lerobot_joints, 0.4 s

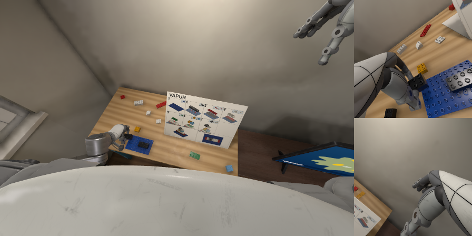R joints 50 80 -6 141 85 -104 66, 510 -320 574, -1 -1 -100, 100 0 -1, 104, tips 9 -10 133, 25 112 135, 7 113 135, -11 113 131. L joints -11 68 -53 127 -17 -50 83, 371 339 64, 0 1 -100, -100 2 0, 14, tips 16 -29 122, 18 -70 123, 7 -48 68, -11 -46 60. Torso joints 803. Base. Head 6 60. Camera 149 7 765, 48 5 -88, 10 -100 0
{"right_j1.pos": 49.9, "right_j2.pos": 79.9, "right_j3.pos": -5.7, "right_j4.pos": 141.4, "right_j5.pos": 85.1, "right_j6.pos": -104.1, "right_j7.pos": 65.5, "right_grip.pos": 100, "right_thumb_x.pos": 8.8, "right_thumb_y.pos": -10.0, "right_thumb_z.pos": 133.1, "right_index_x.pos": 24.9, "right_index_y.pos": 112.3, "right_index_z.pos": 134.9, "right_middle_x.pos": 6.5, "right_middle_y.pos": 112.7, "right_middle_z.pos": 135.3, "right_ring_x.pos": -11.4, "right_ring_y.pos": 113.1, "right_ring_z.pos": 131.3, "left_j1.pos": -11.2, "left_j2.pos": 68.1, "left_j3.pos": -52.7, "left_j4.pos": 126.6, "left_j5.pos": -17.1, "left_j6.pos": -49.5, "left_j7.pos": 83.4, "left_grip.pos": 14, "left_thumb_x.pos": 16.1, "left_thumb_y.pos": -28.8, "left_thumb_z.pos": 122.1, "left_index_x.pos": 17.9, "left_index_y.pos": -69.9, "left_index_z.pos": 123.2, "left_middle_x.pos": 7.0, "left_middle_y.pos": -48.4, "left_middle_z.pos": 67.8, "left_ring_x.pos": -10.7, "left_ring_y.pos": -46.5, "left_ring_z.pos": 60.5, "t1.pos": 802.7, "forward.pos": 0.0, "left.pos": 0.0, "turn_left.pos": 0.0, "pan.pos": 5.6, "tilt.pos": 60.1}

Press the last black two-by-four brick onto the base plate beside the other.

{"right_j1.pos": 50.0, "right_j2.pos": 79.8, "right_j3.pos": -5.8, "right_j4.pos": 141.4, "right_j5.pos": 85.1, "right_j6.pos": -104.2, "right_j7.pos": 65.5, "right_grip.pos": 100, "right_thumb_x.pos": 8.8, "right_thumb_y.pos": -9.9, "right_thumb_z.pos": 133.1, "right_index_x.pos": 24.9, "right_index_y.pos": 112.2, "right_index_z.pos": 134.9, "right_middle_x.pos": 6.5, "right_middle_y.pos": 112.7, "right_middle_z.pos": 135.4, "right_ring_x.pos": -11.4, "right_ring_y.pos": 113.0, "right_ring_z.pos": 131.4, "left_j1.pos": -10.6, "left_j2.pos": 66.0, "left_j3.pos": -56.9, "left_j4.pos": 126.3, "left_j5.pos": -20.8, "left_j6.pos": -46.8, "left_j7.pos": 79.8, "left_grip.pos": 0, "left_thumb_x.pos": 19.1, "left_thumb_y.pos": -57.3, "left_thumb_z.pos": 110.6, "left_index_x.pos": 24.0, "left_index_y.pos": -42.8, "left_index_z.pos": 108.6, "left_middle_x.pos": 7.0, "left_middle_y.pos": -47.9, "left_middle_z.pos": 68.2, "left_ring_x.pos": -10.7, "left_ring_y.pos": -45.8, "left_ring_z.pos": 60.8, "t1.pos": 802.9, "forward.pos": 0.0, "left.pos": 0.1, "turn_left.pos": 0.0, "pan.pos": 5.6, "tilt.pos": 60.1}
